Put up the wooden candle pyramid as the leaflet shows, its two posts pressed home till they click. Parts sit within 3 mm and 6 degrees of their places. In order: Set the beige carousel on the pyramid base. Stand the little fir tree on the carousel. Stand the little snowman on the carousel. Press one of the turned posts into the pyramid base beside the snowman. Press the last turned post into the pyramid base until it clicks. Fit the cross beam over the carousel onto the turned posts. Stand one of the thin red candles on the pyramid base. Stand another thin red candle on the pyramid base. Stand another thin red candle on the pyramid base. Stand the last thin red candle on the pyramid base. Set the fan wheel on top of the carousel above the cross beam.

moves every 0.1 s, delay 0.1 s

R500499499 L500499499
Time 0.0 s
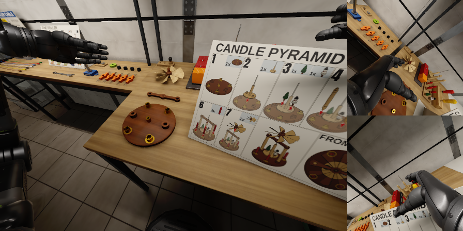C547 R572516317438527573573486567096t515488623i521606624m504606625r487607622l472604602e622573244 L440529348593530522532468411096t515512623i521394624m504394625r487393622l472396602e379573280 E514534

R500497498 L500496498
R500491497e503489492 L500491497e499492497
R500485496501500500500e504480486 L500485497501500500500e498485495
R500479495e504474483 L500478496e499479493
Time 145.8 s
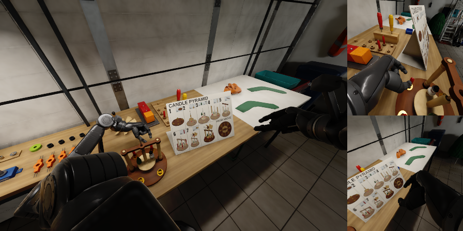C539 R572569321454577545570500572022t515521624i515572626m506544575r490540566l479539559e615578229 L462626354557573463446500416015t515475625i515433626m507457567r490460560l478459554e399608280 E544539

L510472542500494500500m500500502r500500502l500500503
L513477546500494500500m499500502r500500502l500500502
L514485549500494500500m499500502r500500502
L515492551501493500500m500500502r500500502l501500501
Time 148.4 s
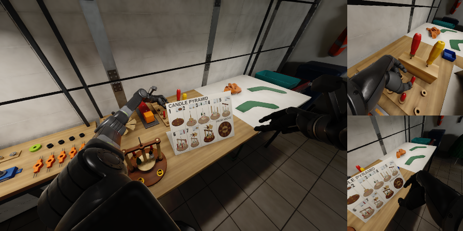C539 R572570321454577545570500572022t515521624i515572626m506544575r490540566l479539559e614579228 L486627430567573486480500402019t515477625i515430626m506456574r490460566l479460559e431593337 E544539

hold
hold
L504503498
L509508497
L513512496e504505499
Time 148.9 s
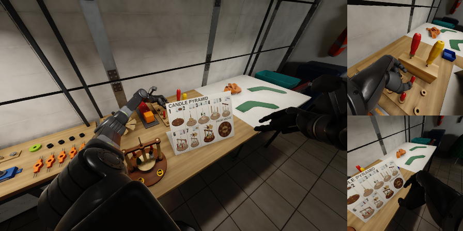C539 R572570321454577545570500572022t515521624i515572626m506544575r490540566l479539559e614579228 L487627430567573486480500402019t515477625i515430626m506456574r490460566l479460559e431593337 E544539

L513512496t500497500i500505500
L511511496t500494500i500507500
L509508496i500507500
L505504497t500495500i501508500
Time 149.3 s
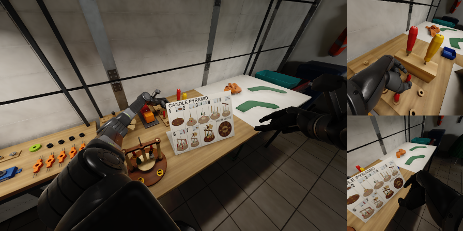C539 R572569321454577545570500572022t515521624i515572626m506544575r490540566l479539559e614578228 L492633429567573486480499402014t515474625i515434626m506456574r490460566l479460559e433595337 E544539

Lt500495500i501507500
Li501508500
Lt500495500i501507500
Lt500497499i500505498
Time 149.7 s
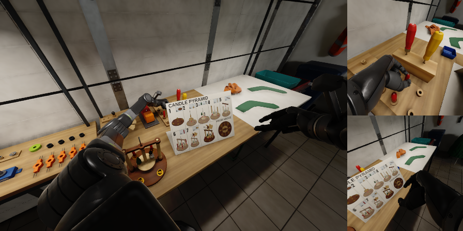C539 R572569321454577545570500572022t515521624i515572626m506544575r490540566l479539559e614578228 L493634428567573486480500402005t515469625i516442626m506456574r490460566l479460559e433596336 E544539

Lt501490497i502511496m500500498r500500498l500500499
Lt502484494i503516493m500500497r500500497l500500497
Lt502481494i503517493m500500497
L500492499i502519492m500500497r500500497
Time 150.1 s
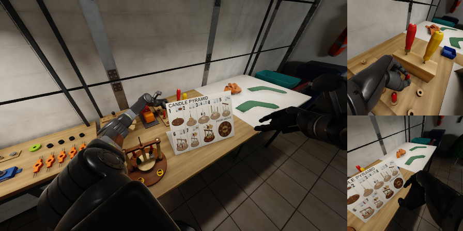C539 R572569321454577545570500572022t515521624i515572626m506544575r490540566l479539559e614578228 L493634428567573486480500402003t515468624i517444626m506456573r490460564l479460558e433596336 E544539

L500484499m500500497r500500497l501499498
L500477498i503518493m500500497l501499498
L500474495m500500497r500500497l501499498
L500476485m500500497l500500498
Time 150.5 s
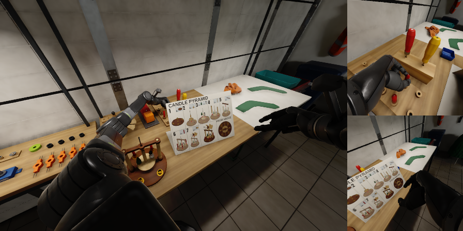C539 R572569321454577545570500572022t515521624i515572626m506544575r490540566l479539559e614578228 L493629428567573486480500402002t515467624i516444626m506456569r490460561l479460555e432594337 E544539

L501480471m500500497r500499497l500500498
L501489457
L501495449m500500497r500499498l500499498
L503499445e461488473
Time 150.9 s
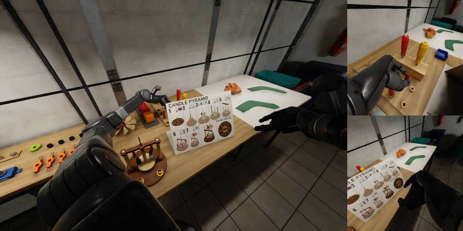C539 R572569321454577545570500572022t515521624i515572626m506544575r490540566l479539559e614578228 L493622418567573487481500402002t515467624i516444626m507456566r490459558l479459553e419590331 E544539

L504498446e468493473
L502499453t503482494m500499499r500499499e475498475
L502499460e482504478
L501499472e489507483
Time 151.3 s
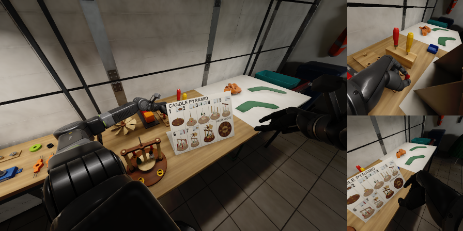C539 R572569321454577545570500572022t515521624i515572626m506544575r490540566l479539559e615579228 L495622397567573487480500402002t515467624i516444626m507456563r490459557l478458551e405586321 E544539

L500499481500500500500r499498499
L500499491
hold
L501499499
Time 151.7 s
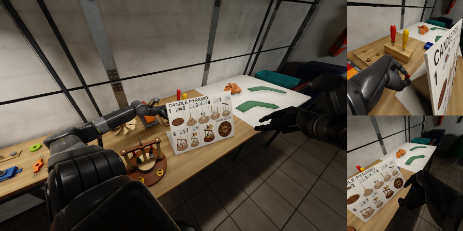C539 R572569321454577545570500572022t515521624i515572626m506544575r490540566l479539559e614578228 L495622389567573487481500402003t515467624i516444626m507455563r490457556l478458551e402588316 E544539

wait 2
B500500501
B500500504
B500500505
hold
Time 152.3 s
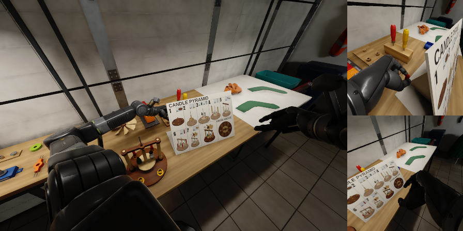C539 R572569321454577545570500572022t515521624i515572626m506544575r490540566l479539559e614578228 L495622389567573486480500402003t515467624i516444626m507455563r490457556l478458551e401588316 E544539

B500500502
B500500503
B500500504
B500501505
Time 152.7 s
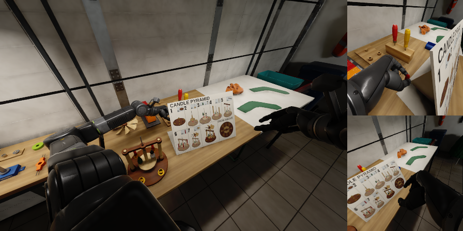C539 R572569321454577545570500572022t515521624i515572626m506544575r490540566l479539559e614578228 L495622389567573486480500402003t515467624i516444626m507455563r490457556l478458551e402588316 E544539

B499501507
B499500509
B500500510
B500500511
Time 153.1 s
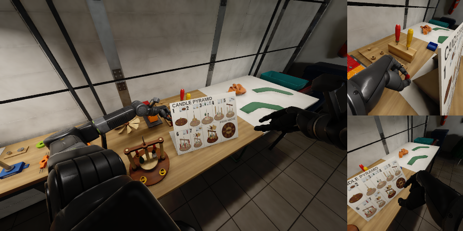C539 R572569321454577545570500572022t515521624i515572626m506544575r490540566l479539559e615578228 L495622388567573486480500402003t515467624i516444626m507455563r490457556l478458551e402588315 E544539

B500500512
B499501513
B499501514
B499501515
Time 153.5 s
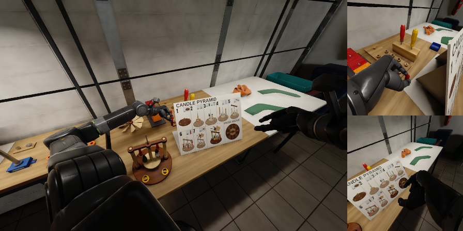C539 R572569321454577545570500572022t515521624i515572626m506544575r490540566l479539559e614578228 L495622389567573486480500402003t515467624i516444626m507455563r490457556l478458551e401588316 E544539

B500500516
B500500517
B499501517
B499501517
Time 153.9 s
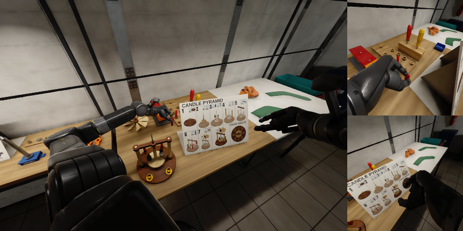C539 R572569321454577545570500572022t515521624i515572626m506544575r490540566l479539559e615578228 L495622389567573487480500402003t515467624i516444626m507455563r490457556l478458551e402588316 E544539

B499500518
B500500518
B500501517
B499501517
